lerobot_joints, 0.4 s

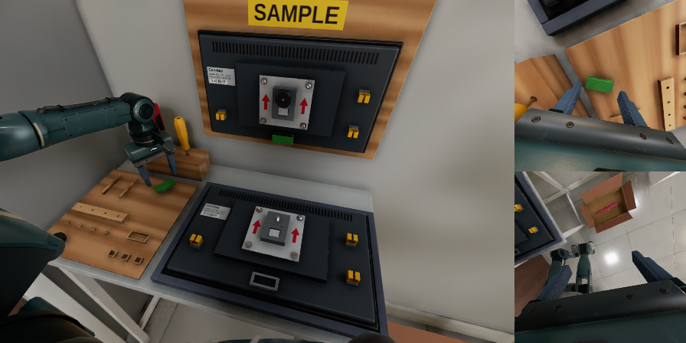R joints 107 78 -74 126 -67 114 -127, 305 -325 317, 0 0 -100, 0 -100 0, 110. L joints 75 70 -87 76 88 -77 72, 465 495 62, 0 -1 -100, -91 42 0, 66. Torso joints 394. Base. Head 24 41. Camera 106 34 529, 69 31 -66, 41 -91 0
{"right_j1.pos": 106.9, "right_j2.pos": 78.4, "right_j3.pos": -74.1, "right_j4.pos": 125.7, "right_j5.pos": -66.9, "right_j6.pos": 114.0, "right_j7.pos": -127.3, "right_grip.pos": 100, "left_j1.pos": 74.5, "left_j2.pos": 69.7, "left_j3.pos": -87.1, "left_j4.pos": 76.5, "left_j5.pos": 88.0, "left_j6.pos": -77.4, "left_j7.pos": 71.8, "left_grip.pos": 60, "t1.pos": 393.7, "forward.pos": 0.0, "left.pos": 0.0, "turn_left.pos": 0.0, "pan.pos": 24.0, "tilt.pos": 41.2}

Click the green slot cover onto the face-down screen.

{"right_j1.pos": 106.8, "right_j2.pos": 78.4, "right_j3.pos": -74.1, "right_j4.pos": 125.7, "right_j5.pos": -66.9, "right_j6.pos": 114.0, "right_j7.pos": -127.3, "right_grip.pos": 100, "left_j1.pos": 71.4, "left_j2.pos": 67.9, "left_j3.pos": -87.5, "left_j4.pos": 73.9, "left_j5.pos": 87.9, "left_j6.pos": -73.8, "left_j7.pos": 71.6, "left_grip.pos": 60, "t1.pos": 393.7, "forward.pos": 0.0, "left.pos": 0.0, "turn_left.pos": 0.0, "pan.pos": 24.0, "tilt.pos": 41.2}
